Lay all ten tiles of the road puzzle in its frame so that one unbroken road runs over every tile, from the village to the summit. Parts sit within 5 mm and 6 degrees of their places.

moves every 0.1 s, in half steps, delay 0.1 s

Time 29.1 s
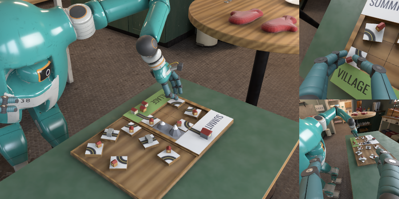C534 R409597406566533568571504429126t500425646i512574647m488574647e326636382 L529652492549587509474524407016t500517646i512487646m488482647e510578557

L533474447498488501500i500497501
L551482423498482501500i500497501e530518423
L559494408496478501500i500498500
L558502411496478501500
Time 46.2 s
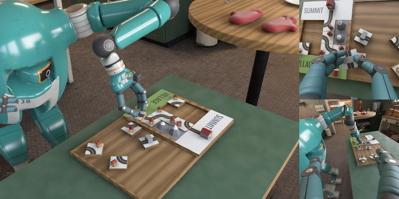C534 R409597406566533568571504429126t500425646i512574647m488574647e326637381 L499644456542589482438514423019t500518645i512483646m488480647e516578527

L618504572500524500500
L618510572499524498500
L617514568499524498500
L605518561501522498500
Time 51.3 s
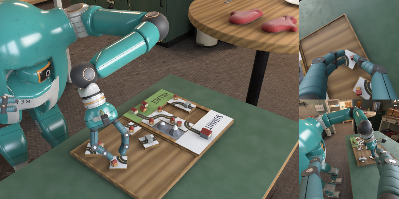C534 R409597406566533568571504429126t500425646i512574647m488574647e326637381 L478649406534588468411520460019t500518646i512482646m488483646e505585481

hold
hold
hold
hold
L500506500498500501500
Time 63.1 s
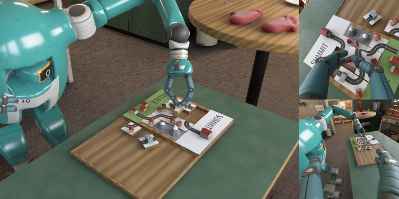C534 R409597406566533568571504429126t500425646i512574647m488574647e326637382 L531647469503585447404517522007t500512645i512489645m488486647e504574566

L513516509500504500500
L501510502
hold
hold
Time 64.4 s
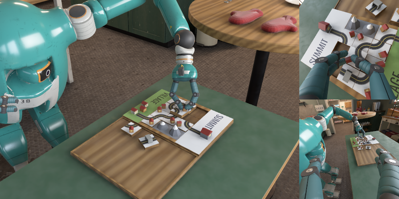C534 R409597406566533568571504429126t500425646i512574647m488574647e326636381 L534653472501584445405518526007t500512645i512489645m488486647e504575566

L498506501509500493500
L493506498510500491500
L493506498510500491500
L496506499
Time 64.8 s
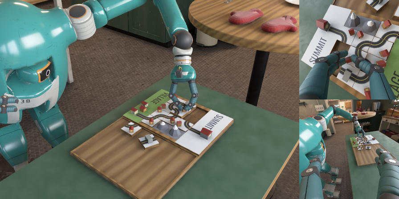C534 R409597406566533568571504429126t500425646i512574647m488574647e326636381 L534654472505587450406521527007t500512645i512489645m488486647e505575565

L498508499504500499500t500497499m500507498
L498506501502500499500
hold
hold
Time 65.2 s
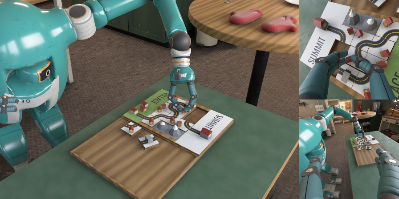C534 R409597406566533568571504429126t500425646i512574647m488574647e326636381 L533655472507588452406522527007t500512645i512489645m488486647e505576564

Lt500498500m500504499
L500502500t500500499m500501500
Lt500502500i500498500m500499500
L500500500t500503500i500497500m500497500
L499486498t500504500i500495500m500496499
L496470495i500497500
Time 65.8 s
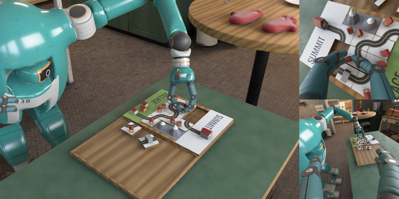C534 R409597406566533568571504429126t500425646i512574647m488574647e326636381 L533655472507588452406522527013t500515645i512487645m488484647e505576564

L483452478500494500500t500503500
L467444457500488500500t500503500i500497501
L444444429501480502500i500497501
L425454407501474502500i500497501
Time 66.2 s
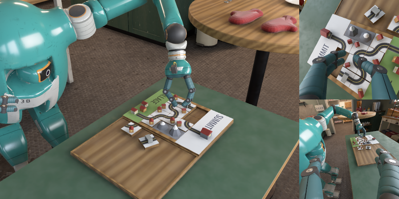C534 R409597406566533568571504429126t500425646i512574647m488574647e326636381 L528645465510588453405522521018t500519645i512484646m488482647e505575564

L415482393501470502500e545510402
L414510389498468501500
L421528400498472501500
L433540417499476502500
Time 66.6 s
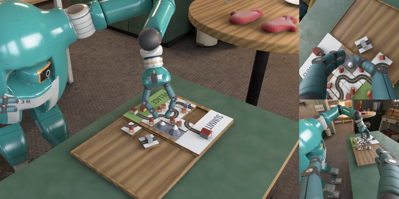C534 R409597406566533568571504429126t500425646i512574647m488574647e326637381 L509644440520588456402521498020t500519645i512482646m488481647e516579537

L455536446499482502500
L478526473498490501500
L493512490
L499504498
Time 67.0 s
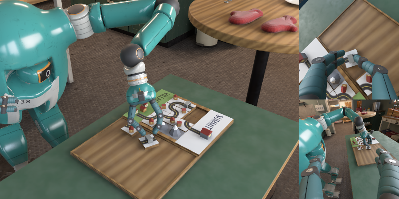C534 R409597406566533568571504429126t500425646i512574647m488574647e326637381 L502649432523587457403520490020t500519645i512482646m488481647e517583525

hold
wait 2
L500506500
L499514498
L498520499501500502500
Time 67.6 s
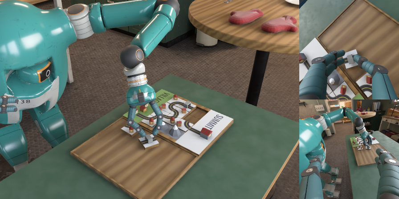C534 R409597406566533568571504429126t500425646i512574647m488574647e326637381 L502650432523587457403520490020t500519645i512482646m488481647e517583525

L498522501t500496500i500504500m500504500
L500518500t500495500i500505500m500505500
L500512500i500505500m500505500
L500506500t500499500i500501500m500501500
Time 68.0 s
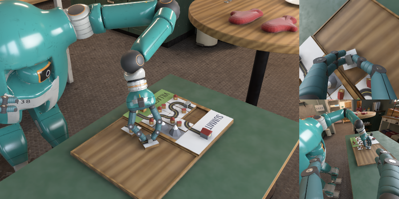C534 R409597406566533568571504429126t500425646i512574647m488574647e326637381 L502654432522587457402520490013t500516645i512485647m488485647e518586524

Lt500496499i500503499m500503499
hold
Li500503499m500504499
Lt500497499
Lm500505499
Li500501500
L500492500t500497499
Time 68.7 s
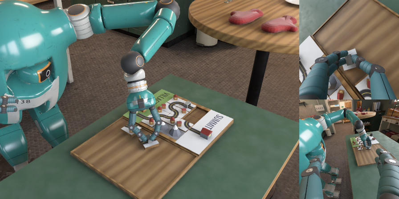C534 R409597406566533568571504429126t500425646i512574647m488574647e326637381 L502655432522587457402520490009t500514645i512489646m488486647e518586524

L500482500
L501470502i500501500
L505460505500498500500
L521456515499494498500
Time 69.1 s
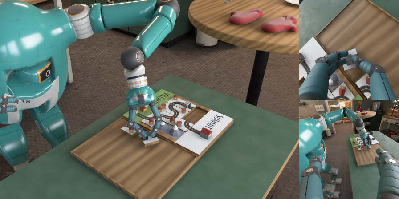C534 R409597406566533568571504429126t500425646i512574647m488574647e326637381 L502650432522587457402520490008t500513645i512490646m488486647e518584524

L540458532498486499500e492470546
L568466555495478497500
L590476574495470495500
L601492583495466495500
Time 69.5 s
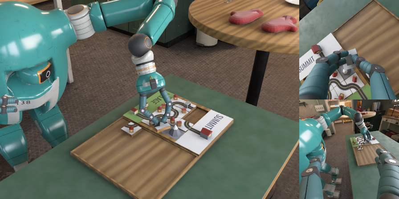C534 R409597406566533568571504429126t500425646i512574647m488574647e326637381 L516641443531585458406521474008t500513645i512491646m488486647e515579539

L603508585495466495500
L595518577495468495500
L579524565496472495500
L552528543497482497500
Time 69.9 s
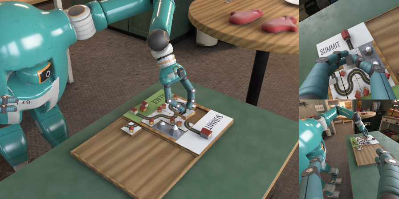C534 R409597406566533568571504429126t500425646i512574647m488574647e326637381 L535644459541583463414522454008t500513645i512491646m488486647e512578552

L525528522499492498500
L509522508499496498500
L502514501
L500506500
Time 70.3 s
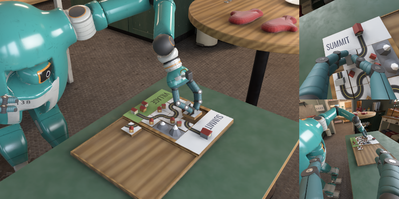C534 R409597406566533568571504429126t500425646i512574647m488574647e326637381 L540649463545582465418523448008t500513645i512491646m488486647e510579555

hold
hold
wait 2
L499504498506500498500
L499510498509500495500e509498479
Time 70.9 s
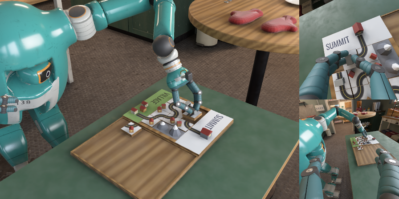C534 R409597406566533568571504429126t500425646i512574647m488574647e326637381 L540650463545582465418524448008t500513645i512491646m488486647e511579554

L499514498
L500514500
L499512502
L497504503501500502500
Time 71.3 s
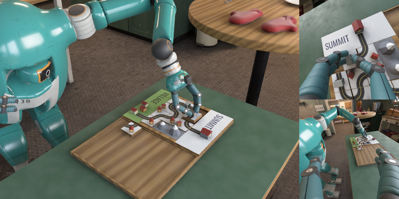C534 R409597406566533568571504429126t500425646i512574647m488574647e326637381 L540652463547582468418527449008t500513645i512491646m488486647e512579552

L498504501504500505500
L501506498506498507500
L502504493509498508500
L502504491509500510500
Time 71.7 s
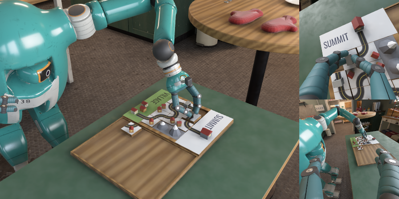C534 R409597406566533568571504429126t500425646i512574647m488574647e326637381 L540654463544585471418525449008t500513645i512491646m488486647e513580550

L500506494
L501508498503500503500m500506498
hold
hold
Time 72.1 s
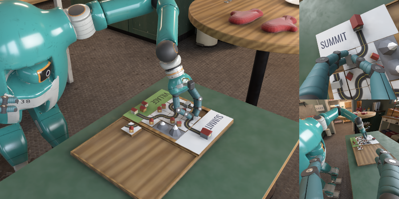C534 R409597406566533568571504429126t500425646i512574647m488574647e326637381 L540655462540588474416524450008t500513645i512491646m488486647e513580548

hold
Lt500498500m500503499
L500502500t500499500m500501500
Lt500502500i500498500m500498500
L500500500t500503500i500497500m500497500
L500492500t500504500i500495500m500496500
L498482501t500504500i500495500m500496500
L491472498500498500500i500495501
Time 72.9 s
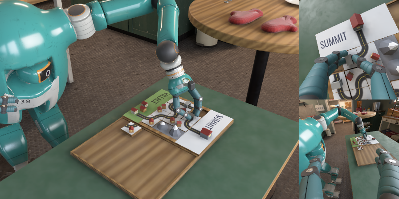C534 R409597406566533568571504429126t500425646i512574647m488574647e326637381 L540654462540588474416524451015t500517645i512487646m488483647e513580548

L481466493500492500500t500501500m500500499
L451464481500480500500
L418468469501468502500
L393478460499458502500i500499500
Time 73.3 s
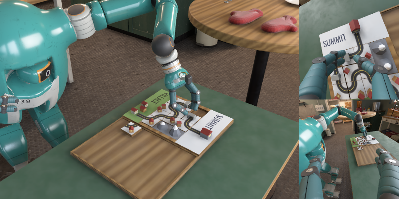C534 R409597406566533568571504429126t500425646i512574647m488574647e326637381 L535648460542588477420523444019t500519645i512484646m488482646e514579546

L379492456498452501500e517504379
L374504453498448501500
L377512454498448501500
L388518459498454501500
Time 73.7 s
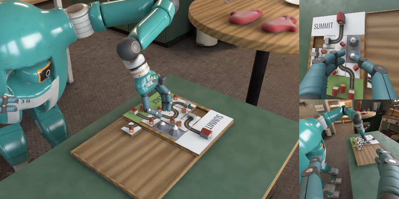C534 R409597406566533568571504429126t500425646i512574647m488574647e326636381 L510645451546588490443521421019t500519645i512483646m488482646e517580522

L407518464498462501500
L439516476498474501500
L468512488500486500500
L489508497501494502500
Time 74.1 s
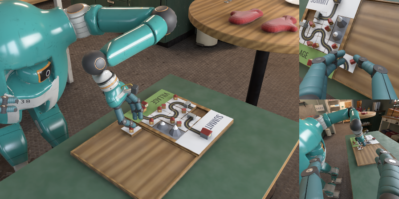C534 R409597406566533568571504429126t500425646i512574647m488574647e326636381 L489649443547588503468520407019t500519645i512483646m488482646e512586495

hold
hold
hold
hold
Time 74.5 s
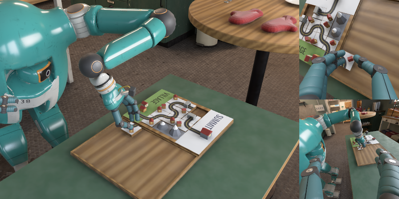C534 R409597406566533568571504429126t500425646i512574647m488574647e326637381 L488650443546589504469520407019t500519645i512483646m488482646e512586495

L500506500e500496500
L499512498
L499518498
L500522500498498501500t500496500i500504500m500503500
L500518500t500495500m500504500
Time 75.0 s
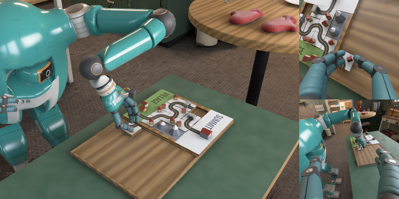C534 R409597406566533568571504429126t500425646i512574647m488574647e326637381 L488653443546589504469520407019t500519645i512483646m488482646e512588494

L500512500t500495500i500504500m500504500
Lt500496500i500504500m500504500
Lt500499500i500501500m500502500
Lt500497498i500501499m500502499
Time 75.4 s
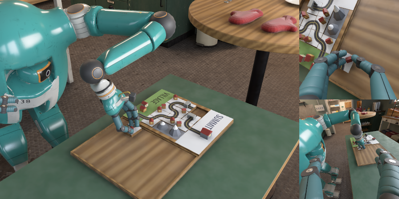C534 R409597406566533568571504429126t500425646i512574647m488574647e326637381 L488655443546589503470519407010t500514646i512488646m488486647e512589494

Lt500496498i500501499
Lt500495498i500502499m500503499
Lt500497499m500504499
hold
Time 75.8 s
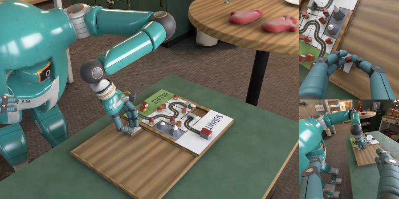C534 R409597406566533568571504429126t500425646i512574647m488574647e326637381 L488655443546589503470519407008t500512645i512489645m488485646e512589494

L500492500i500501500
L500482500
L500468500
L504460501500498500500
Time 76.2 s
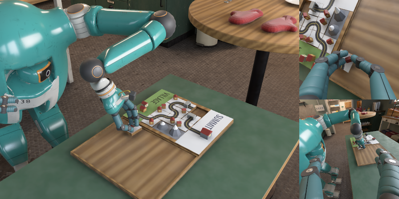C534 R409597406566533568571504429126t500425646i512574647m488574647e326637381 L488653443546589503470519407007t500512645i512490645m488486647e512588494

L516456506502488499500e499456511
L532458512502478499500e499452517
L555466518504464501500e501466527
L574478525505450503500e506472534
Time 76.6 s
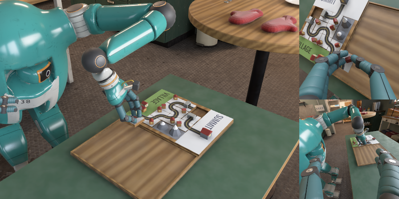C534 R409597406566533568571504429126t500425646i512574647m488574647e326636381 L493643445545589509481520404007t500512645i512490645m488486647e512578498

L584492530507442502500e507484531
L588494531504442501500e507490531
L587502535504442501500
L585502536505442503500
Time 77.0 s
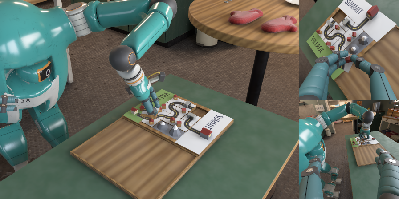C534 R409598406566533568571504429126t500425646i512574647m488574647e326637381 L511642452535589530521524405007t500512645i512490645m488486647e514577505

L585500536505442503500
L586504538505442503500
L586506538503442503500
L584510538503442503500
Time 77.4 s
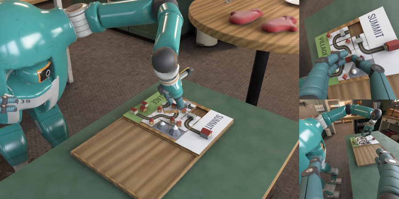C534 R409597406566533568571504429126t500425646i512574647m488574647e326637381 L527642460518588543555528421007t500512645i512490645m488486647e515579508

L582518541501442504500
L581526541501442504500
L573528537501448504500t500498500m500505498
L561528530501458504500
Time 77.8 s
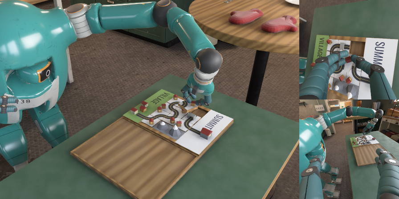C534 R409597406566533568571504429126t500425646i512574647m488574647e326637381 L544645469494588547582531452007t500512645i512490645m488486647e516584508

L539522520501472502500
L520514511500486500500
L507506504499494498500
L502502499
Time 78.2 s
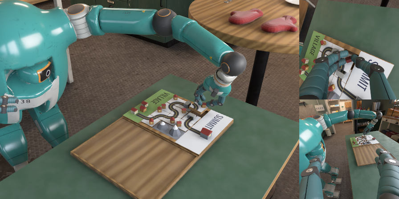C534 R409597406566533568571504429126t500425646i512574647m488574647e326637381 L553650474481587545590534472007t500513645i512490645m488486646e515590504

hold
hold
hold
L502502499499504502500
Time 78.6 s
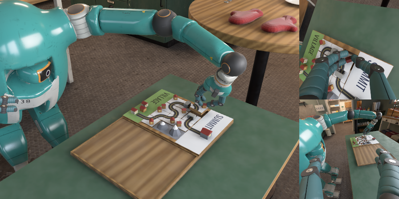C534 R409597406566533568571504429126t500425646i512574647m488574647e326637381 L553651474481588545590533473007t500513645i512490645m488486646e515590504

L502506499495506505500
L502512499
L502514501
L502510501
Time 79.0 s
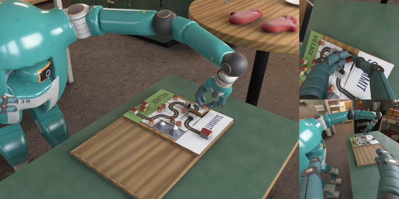C534 R409597406566533568571504429126t500425646i512574647m488574647e326637381 L553652474480588543589535470007t500513645i512490645m488486646e515591504

L505504503
L502502501502500491500
L498504501502500485500
L494504500501500483500
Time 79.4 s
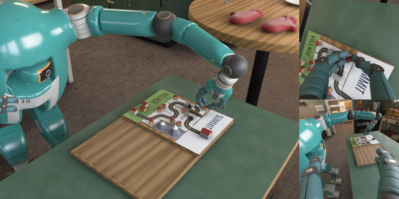C534 R409597406566533568571504429126t500425646i512574647m488574647e326637381 L554654474484588544590531470007t500513645i512490645m488486646e516590506

L492506500501500483500
L496508499501500487500
L498508499
hold
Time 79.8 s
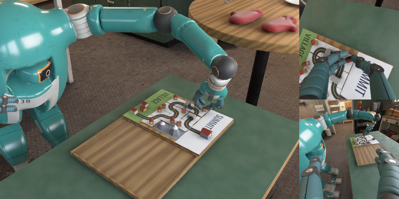C534 R409597406566533568571504429126t500425646i512574647m488574647e326637381 L553655474493589545593522470007t500513645i512490645m488486646e517589509

L500502500500500500500
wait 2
L500502500t500499499m500502499
L500504500t500501500m500501500
Lt500502500i500498500m500499500
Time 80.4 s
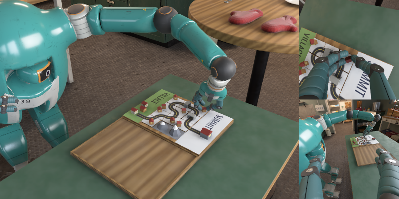C534 R409597406566533568571504429126t500425646i512574647m488574647e326637381 L553655474493589545593522470008t500513645i512490645m488486646e517589509

L500498500t500503500i500497500m500497500
L500488500t500504500i500496500m500496500
L500474500
L496456499500504500500t500503500i500497501m500499500e498472507
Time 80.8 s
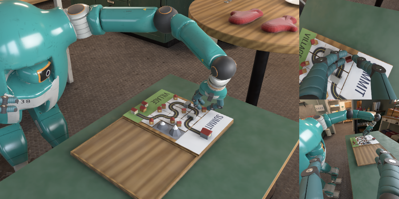C534 R409597406566533568571504429126t500425646i512574647m488574647e326637381 L553654474493589545593522470014t500516645i512487645m488483646e517589509

L489442499499510498500t500505500i500494501m500498500e499462513
L470430496501522496500t500513500i500486501m500489500
L451422495500534494500t500520500i500478500m500481500
L436420493500544492500i500482500
